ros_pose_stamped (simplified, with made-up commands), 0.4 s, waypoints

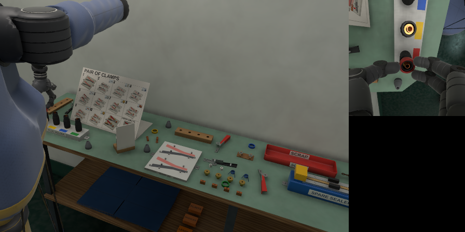R 696 -22 94, -7 5 -100, -85 51 8, 23, tips 0 -25 159, 15 22 160, -15 20 160. Base. Camera -735 -443 863, 85 -16 -49, -16 -99 6
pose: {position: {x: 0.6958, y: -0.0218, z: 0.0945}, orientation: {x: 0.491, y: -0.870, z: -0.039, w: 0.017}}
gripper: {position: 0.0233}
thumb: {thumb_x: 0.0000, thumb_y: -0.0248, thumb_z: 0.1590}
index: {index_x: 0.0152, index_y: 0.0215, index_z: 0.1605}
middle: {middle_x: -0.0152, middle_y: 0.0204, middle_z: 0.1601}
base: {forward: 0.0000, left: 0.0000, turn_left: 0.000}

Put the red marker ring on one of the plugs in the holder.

pose: {position: {x: 0.6962, y: -0.0227, z: 0.0807}, orientation: {x: 0.491, y: -0.869, z: -0.061, w: 0.023}}
gripper: {position: 0.0084}
thumb: {thumb_x: 0.0000, thumb_y: -0.0219, thumb_z: 0.1583}
index: {index_x: 0.0152, index_y: 0.0175, index_z: 0.1584}
middle: {middle_x: -0.0152, middle_y: 0.0185, middle_z: 0.1592}
base: {forward: 0.0000, left: 0.0001, turn_left: 0.000}
